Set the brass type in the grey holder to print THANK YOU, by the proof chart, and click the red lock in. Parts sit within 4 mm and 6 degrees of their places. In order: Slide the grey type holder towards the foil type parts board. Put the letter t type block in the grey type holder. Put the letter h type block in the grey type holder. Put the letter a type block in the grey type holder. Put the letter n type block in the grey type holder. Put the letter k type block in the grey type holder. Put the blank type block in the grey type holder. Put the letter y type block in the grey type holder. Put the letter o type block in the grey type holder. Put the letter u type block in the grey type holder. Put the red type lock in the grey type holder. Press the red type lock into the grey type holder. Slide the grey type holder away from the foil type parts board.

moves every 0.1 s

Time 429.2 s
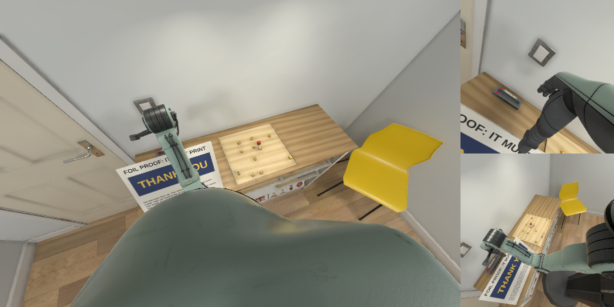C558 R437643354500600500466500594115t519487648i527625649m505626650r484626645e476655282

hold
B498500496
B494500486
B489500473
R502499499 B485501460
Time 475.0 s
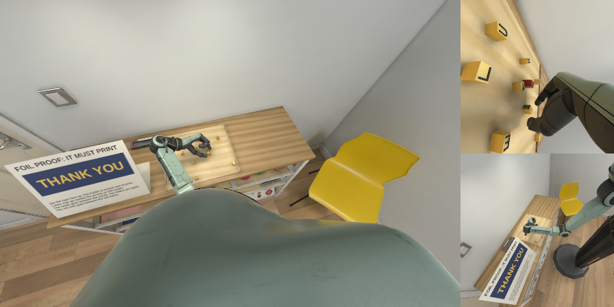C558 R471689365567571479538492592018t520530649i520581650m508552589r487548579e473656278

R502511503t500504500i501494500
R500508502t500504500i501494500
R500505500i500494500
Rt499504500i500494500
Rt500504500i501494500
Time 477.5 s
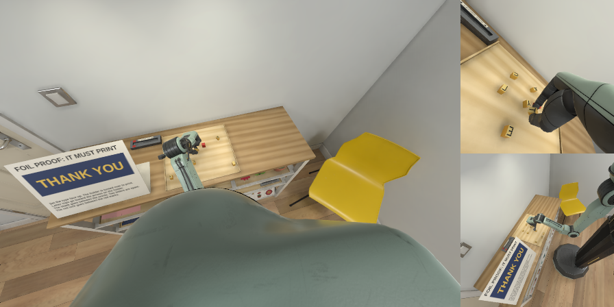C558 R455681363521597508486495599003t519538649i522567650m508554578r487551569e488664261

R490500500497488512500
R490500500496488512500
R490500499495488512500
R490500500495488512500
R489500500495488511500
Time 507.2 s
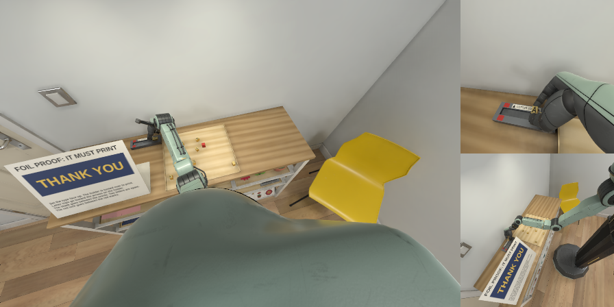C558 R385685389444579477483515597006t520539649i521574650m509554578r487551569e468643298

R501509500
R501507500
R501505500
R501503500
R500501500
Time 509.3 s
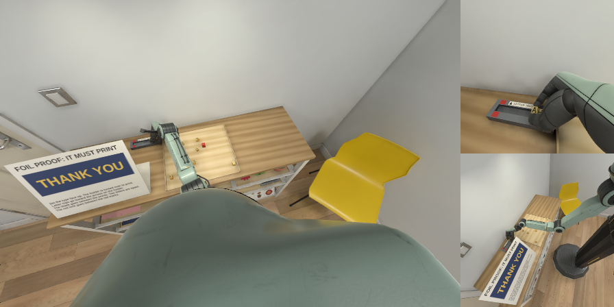C558 R387689389441580488482501598007t520538649i521575650m509554578r487551569e471648291

R500494500t500499500i500501500
R502490500500501500500t500499500
R510486499500505500500t500496500i499504500m500500502r500499503
R519485498500509499500t500493500i499507500r500499506
R527487497500513498500t500491500i499509500m500497506r500498507
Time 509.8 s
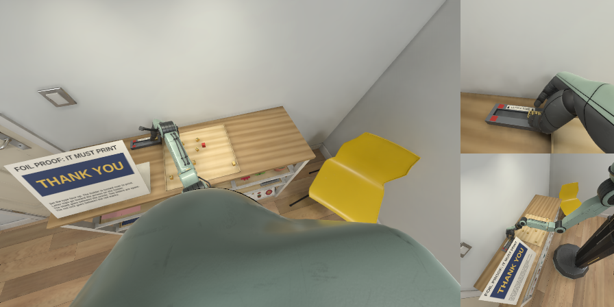C558 R391683389441580493490501599014t519533649i520579650m509554579r487550572e473651288

R533491497500517497500t500491500i499509500m499499505r500499506
R535494497500518497500r500499504
R535496498500518497500m500500503r500500503
R536498498499518497500m500500503
R536499498499519497500
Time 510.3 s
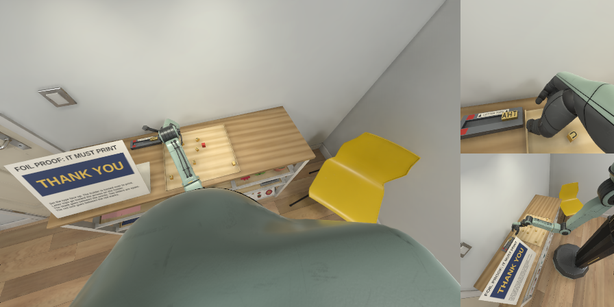C558 R410680388445583512523501597026t519525649i519588650m508552586r487548579e478657278

R536499498499519497500m500500503
R536500498499518496500m500500503
R537501498499518496500m500501502
R537502498499518497500
R538504498498519497500
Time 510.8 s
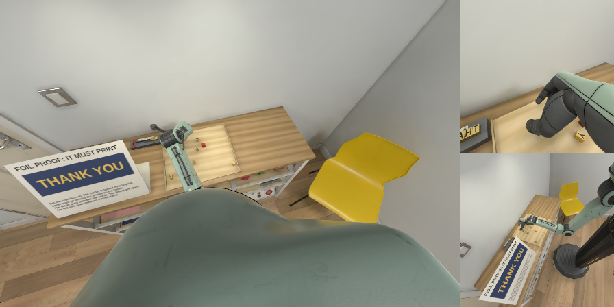C558 R431680387457586528555501583027t519525649i519588650m508552589r487548580e481660272

R539505499498518497500
R538507499498516497500
R534509499498514498500
R525511500499509498500
R517513500500505499500
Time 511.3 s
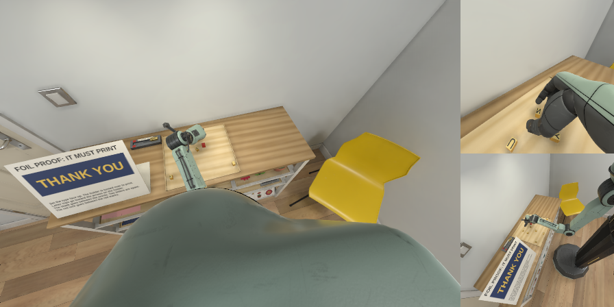C558 R450684387468588535576501566027t519525649i519588650m508553589r487548580e484661270

R509508500
R503503500
hold
hold
R502504503t500502500i500497500
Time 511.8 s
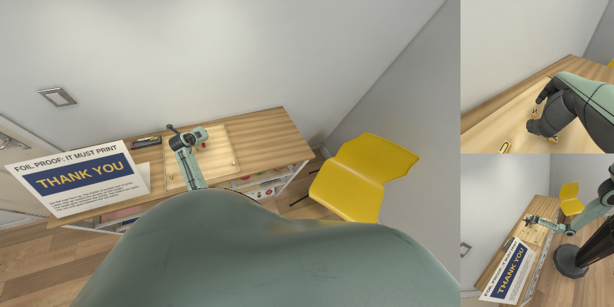C558 R453687387469588536577501564027t519525649i519588650m508553589r487548580e485661269

R505509505t500505500i501493500
R504511504t500505500
R503511502t500505500i501493500
R501508501500501500500t500504500i500493500
R500506500t500504500i500493500
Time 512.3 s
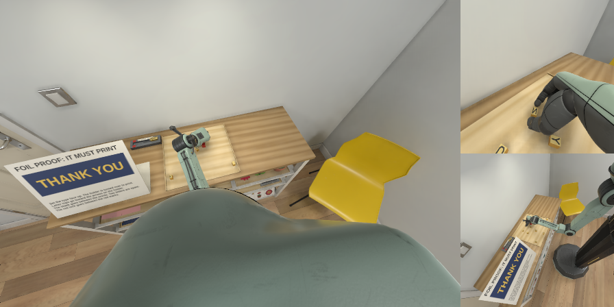C558 R454692389469588536577501564016t520531649i521579651m508553589r487548580e486661269

Rt500504500i501493500
Rt500505500i501493500
Rt500505500i501493500
Rt500501500i500497500
R500499500t500504499i501495498m500500499r500500499
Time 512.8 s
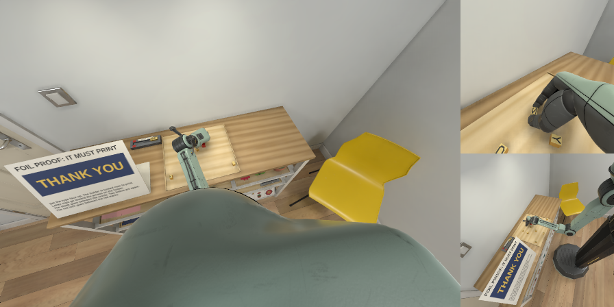C558 R454692389469588536577501563008t520535649i521571651m508553589r487548580e486661269

R500496500t500507498i501492497m500500496r500500496
R500490500i501493498
R500484500t501509498i501492498m500500496r500500496
R497481500499498500500m500500496r500500497
R484481500499492500500t501508498m500500496r500500497
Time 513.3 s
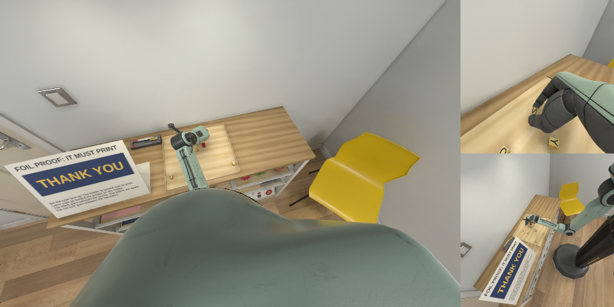C558 R454686389469588536577501564007t519536649i521570651m508553584r487549574e485661271

R471483500499486501500m500500496r500501497
R464488501498483501500
R462493501498482502500m500500497r500501498
R462495501498482502500
R463496501498482501500r500501498
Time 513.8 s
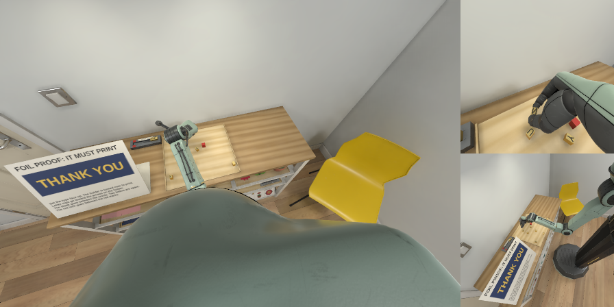C558 R434680389459588521553505585007t519536649i521570651m508553579r487550571e481659276

R462497501498481501500
R461499501498482502500
R460499501498482502500
R459500501497482501500
R459500501497482501500
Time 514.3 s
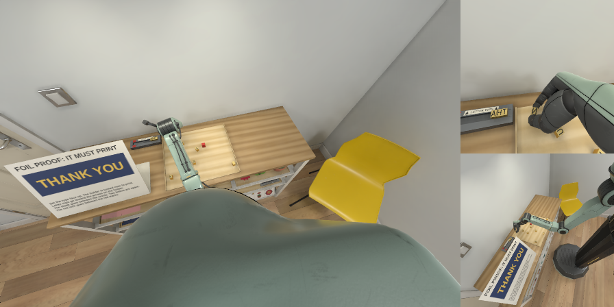C558 R412680389453588501521509597007t519536649i521570651m508553578r487551569e475653285

R458501501498482501500
R457502501498482500500
R457503501498483500500
R462505501498486501500
R468506500499490501500
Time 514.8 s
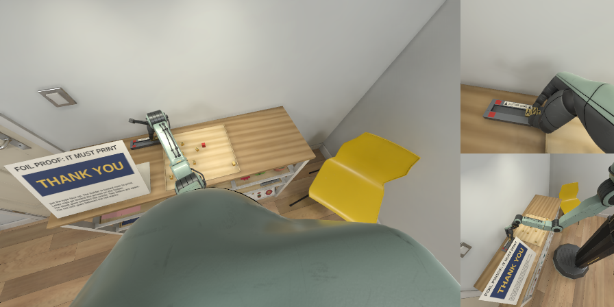C558 R389681388456588482488514598007t519536649i521570651m508553578r487551569e466643296

R477507500499494500500
R485508500500497500500
R493505500
hold
hold
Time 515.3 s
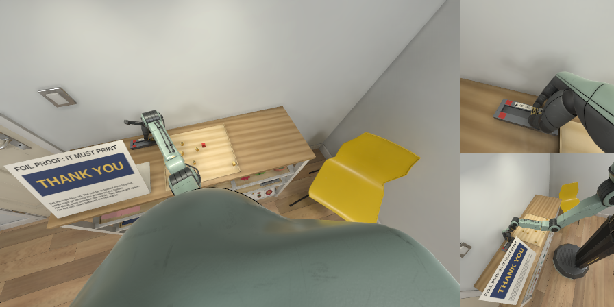C558 R382684388457588479482514597007t519536649i521570651m508553578r487551569e462640299

hold
R500505501500501500500
R500510503500502500500
R500510502
R501507501500501500500
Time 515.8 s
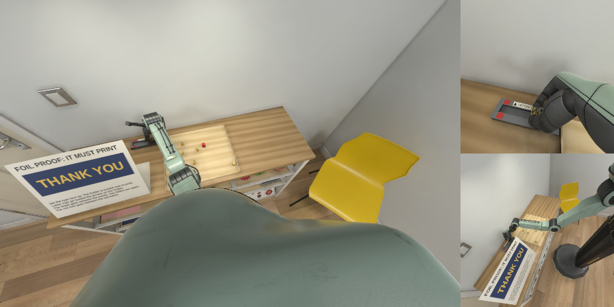C558 R382687389457588480484514598007t519536649i521570651m508553578r487551569e462640299

R501505500
hold
R500501500
R500501501
R500500501502500500500
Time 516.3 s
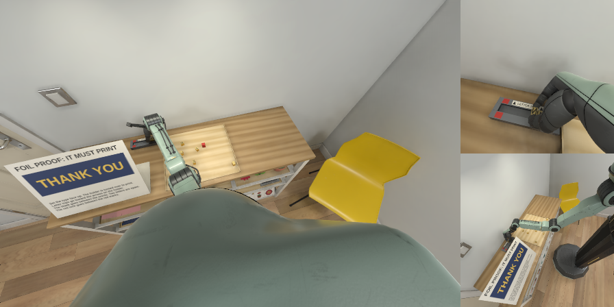C558 R382689389456588480485514598007t519536649i521570651m508553578r487551569e462640299

R500500500504500501500
R501501499505500502500
R502501498506500502500
R502501498507500502500
R503501498506500502500
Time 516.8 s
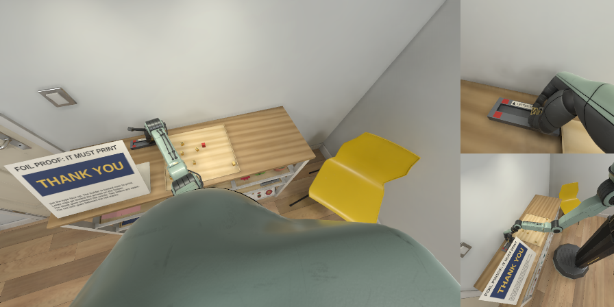C558 R382689389454588489484504599007t520535649i521570651m508553578r487551569e464644294

R502501499504500501500
hold
hold
hold
R500500500t501504499i501496499
R500499500t500501500i500500501
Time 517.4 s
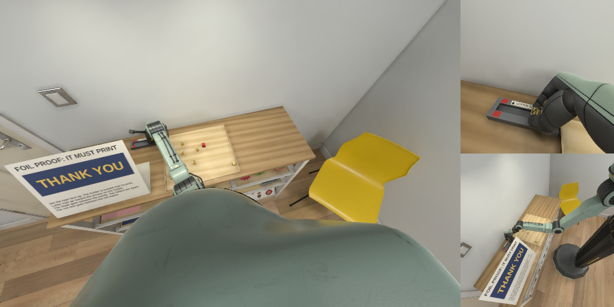C558 R383689389453588492484500599007t520535649i521570651m508553578r487551569e465646292

R500498500t500499500i500501500
R500497500
R500494500t500499500i500500499
R500488499t500499500i500501500
R502476497500500498500t500495500i499505500m500500501r500500501
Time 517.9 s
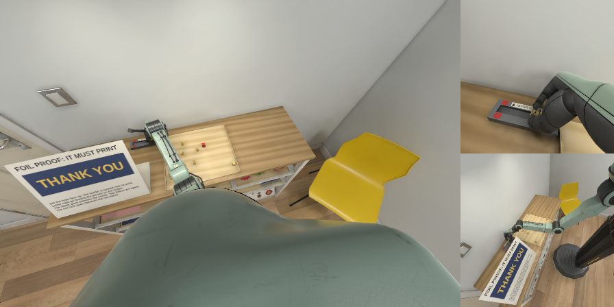C558 R383686389453588492484500599010t520534649i521571651m508553578r487551569e465646292

R504467493501500496500t500492500i498511500m500501504r500499505
R508463486502500492500t500491500i498513499m500500505r500499507
R513466478502500488500t500492500i499511499m500500505r500499507
R516471472503500485500t500496500r500499505
R518478468504499483500t500499500m500500503r500499503
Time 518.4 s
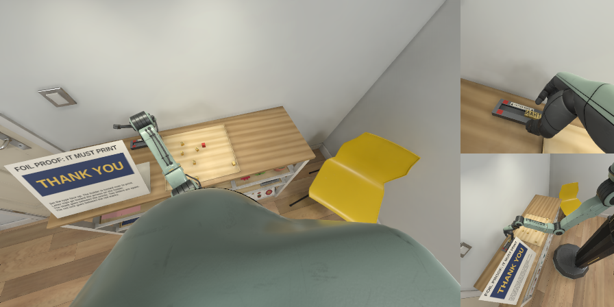C558 R389669380469595497485498599028t520522649i520587650m508553585r487549578e463648288

R518483467504499482500t500501500m500500503
R519487467504500481500t500502500r500500501
R519492466504500481500m500500502
R519495466503500481500m500500502
R520498465503500481500
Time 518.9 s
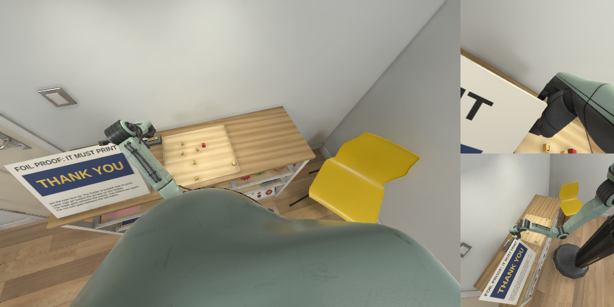C558 R401662362502600505484495599027t520524649i520588650m508553588r487548579e461652278

R520500465504500481500
R521505465504500481500
R521508464504500481500
R522512463504500481500
R522517463503500481500
